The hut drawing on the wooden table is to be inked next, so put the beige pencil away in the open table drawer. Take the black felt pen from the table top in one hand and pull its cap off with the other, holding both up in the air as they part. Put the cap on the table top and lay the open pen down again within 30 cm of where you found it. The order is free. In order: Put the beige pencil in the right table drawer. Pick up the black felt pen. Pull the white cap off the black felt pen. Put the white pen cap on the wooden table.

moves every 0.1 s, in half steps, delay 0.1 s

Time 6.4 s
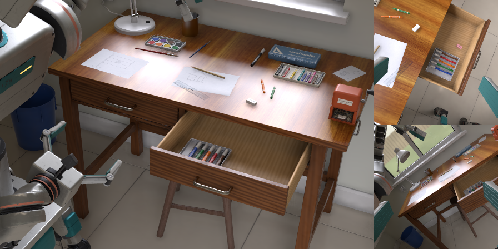C534 R452703529538507592583541463144e368760468 L513681666542590487479496402144e435653734

hold
L500508506
L504518514500502497500
L505534525498506493500e505566525
L508546533497508492500e501586533
L510552538497508492460e485580532
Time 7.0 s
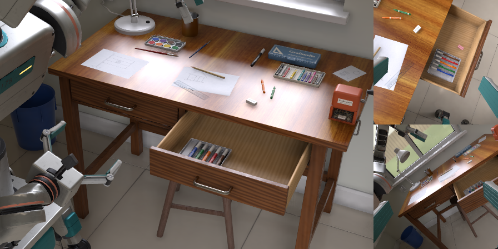C534 R452704529538507592583541463144e368760468 L514684669543589485477495403144e435658736

L512558542498508490460e455548527
L510564546499510489460e427518524
L509570550499510489460e409496519
L511580560496512489460e403498517
L515594568496512486460
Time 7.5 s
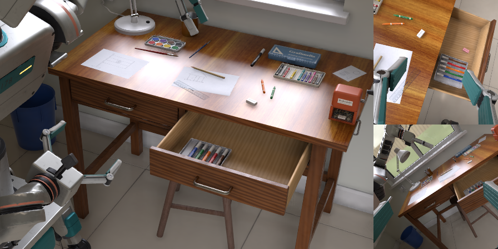C534 R452703529538507592583541463144e368759468 L517698679549585480469495405091e425669743

L517602575493514483460
L517608581494516482471
L517608584494516482500
L517608584496514483500
L517608584496514483500e462550507
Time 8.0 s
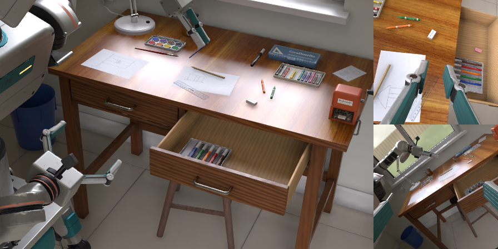C534 R452703529538507592583541463144e368759468 L521723697557576469456496410028e405675746

L519606585496514483500e475558507
L519606585496514483500e486566507
L519606588496514483500
L519598585496512486500
L518588579498510487500
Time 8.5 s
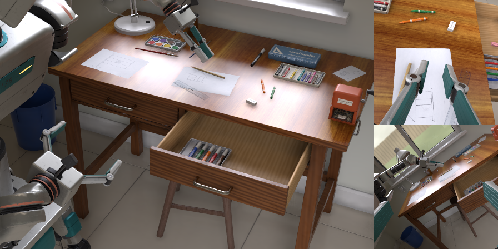C534 R452703529538507592583541463144e368759468 L525743714561568460447498415028e402686747

L517568565499508492500
L512548550
L508528531
L503514515501500498500
hold
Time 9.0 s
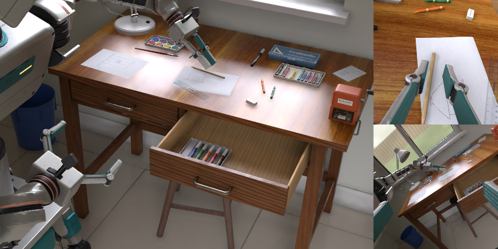C534 R452703529538507592583541463144e368759468 L528755726563565456443500418028e405695747

hold
hold
L500500500500500500488
L502504501
L502510501500498500500
L503514503
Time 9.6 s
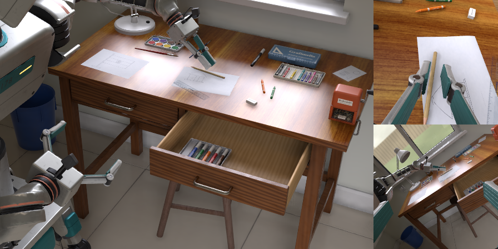C534 R452703529538507592583541463144e368759468 L528756726563564456443500418016e405696747

L502514501500496500500
L503514503
L502514501e498512499
L502514501
L502512501
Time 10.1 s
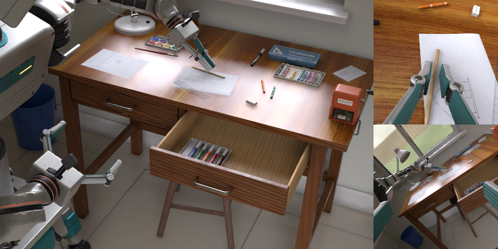C534 R452704529538507592583542463144e368760468 L529760727564564458445500417016e406698747

L500512500
L500512500
L500512500
L500512500
L500514500
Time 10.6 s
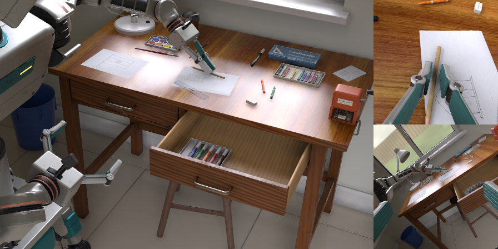C534 R452703529538507592583541463144e369760468 L529762727564564458445500417016e406699747

L500514500
L500500500
hold
hold
hold
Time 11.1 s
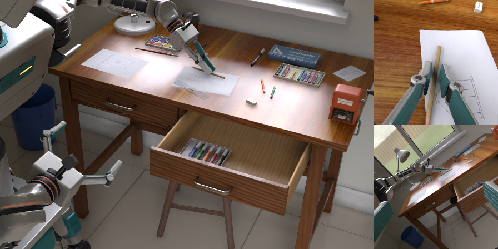C534 R452704529538507592583542463144e368760468 L529762727564564458445500417016e406699747

hold
hold
hold
L500500500500500500492
hold
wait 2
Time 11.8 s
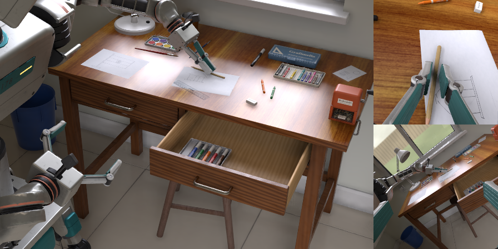C534 R452703529538507592583541463144e369760468 L529762727564564458445500417009e406699747

hold
L500492500
L500484500
L500472500
L500462500
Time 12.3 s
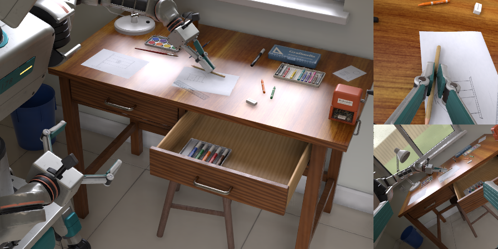C534 R452703529538507592583541463144e369760468 L529761727564564458445500417008e406698747

L500456500
L501456498
L500470500
hold
hold
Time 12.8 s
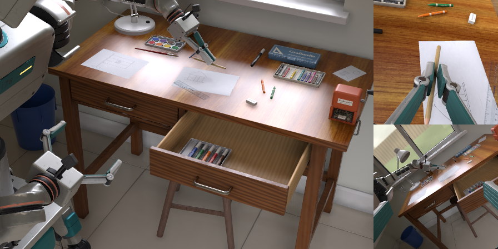C534 R452703529538507592583541463144e369760468 L529752727564564458445500417008e405695747

L500500500
hold
L500500497
L505498488
L509498474
L518496449
L526494427500502500500e526492501
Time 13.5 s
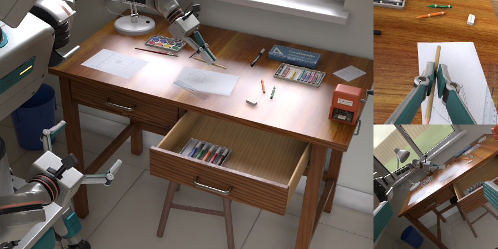C534 R452703529538507592583541463144e369760468 L530752725564564458445500417008e405694747

L534490405500504500500e540490500
L539490391e551486499
L541492379500504500500e561482497
L542490375e569482494
L541492377500504500500e570486492
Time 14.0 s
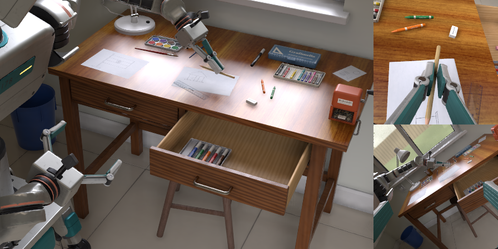C534 R452703529538507592583541463144e368760468 L537750705563564456443500418008e414691747

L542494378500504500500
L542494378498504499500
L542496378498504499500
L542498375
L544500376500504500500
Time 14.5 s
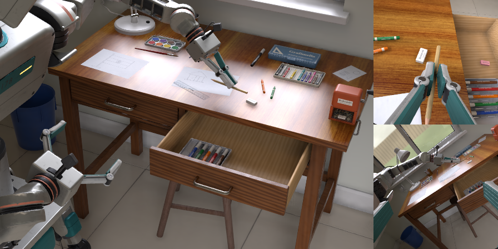C534 R452703529538507592583541463144e369760468 L546749678562564454441500420008e432689744

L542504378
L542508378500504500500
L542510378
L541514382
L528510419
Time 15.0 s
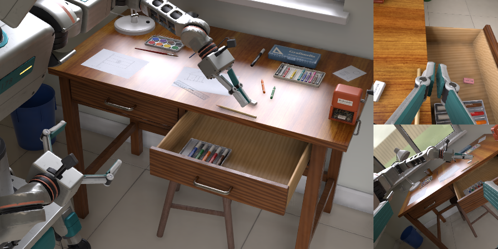C534 R452703529538507592583541462144e369760468 L555750650560565453438500421005e452693735

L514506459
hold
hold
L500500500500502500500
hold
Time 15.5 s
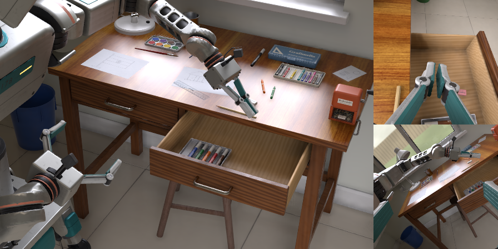C534 R452703529538507592583541463144e369760468 L558752640560564453438500421005e461695730

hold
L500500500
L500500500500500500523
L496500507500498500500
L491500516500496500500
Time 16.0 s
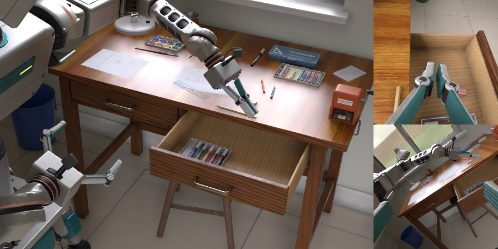C534 R452703529538507592583541463144e369760468 L558752640560564452438500422008e461695730

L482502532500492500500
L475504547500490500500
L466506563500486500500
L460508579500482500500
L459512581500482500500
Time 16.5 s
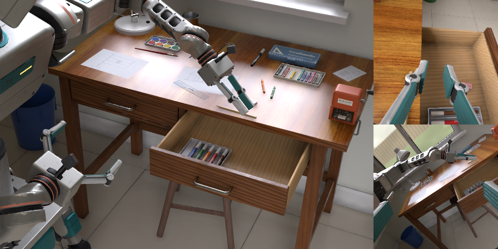C534 R452703529538507592583541463144e369760468 L554752649563564457444500417028e454694734

L464516575500484500500
L473518556500488500500
L482520540500492500500
L490514521
hold
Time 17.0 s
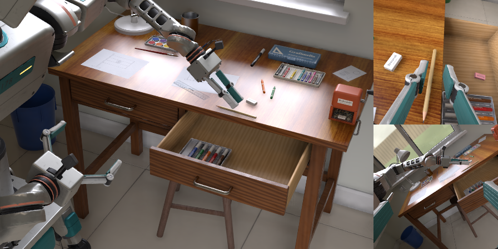C534 R452703529538507592583541463144e369760468 L547756663568564463452500412028e443691740

hold
hold
L500500500500500500488
L500504500
L503508500
L503512500500498500500
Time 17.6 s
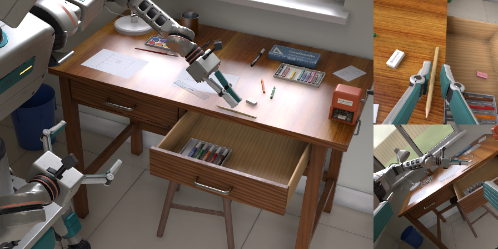C534 R452703529538507592583541463144e369760468 L547757664568564464453500412016e442690741

L503514500
L503514500
L503514500
L503514500
L500514500
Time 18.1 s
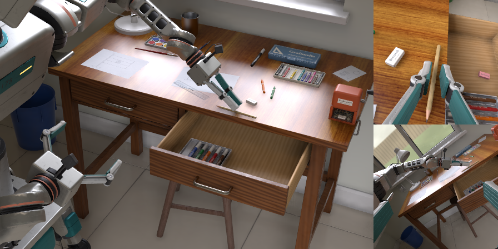C534 R452703529538507592583541463144e369760468 L548760663568564464453500412016e443691740

L500512500
L500512500
L500512500
L500512500
L500512500
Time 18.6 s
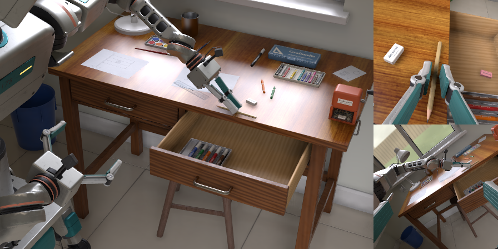C534 R452703529538507592583541463144e369760468 L548762663568564464453500412016e444691740

L500514500
L500500500
hold
hold
hold
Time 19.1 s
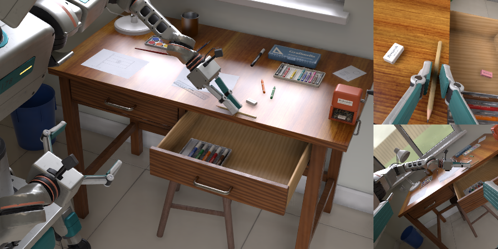C534 R452704529538507592583542463144e368760468 L548763663568564464453500412016e444692740

hold
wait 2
L500500500502500501492
hold
L500500500500500500491
hold
